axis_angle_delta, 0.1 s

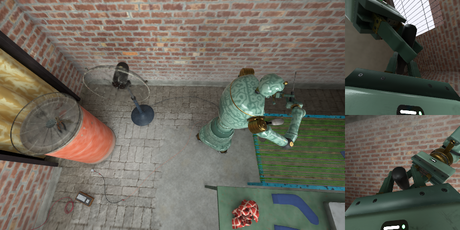R 502 98 1078, 20 89 -42, -97 13 -19, 44. L 502 112 1114, 74 -42 52, 67 46 -58, 26. Base. Camera -528 -644 2359, -5 40 -91, 100 3 -4

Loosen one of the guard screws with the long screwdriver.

right position: -0.2 -1.1 0.5
left position: 0.0 0.0 0.0; rotation: -0.05 -0.78 0.63 0.1; gripper: 0.1
base: 0.0 0.0 0.0
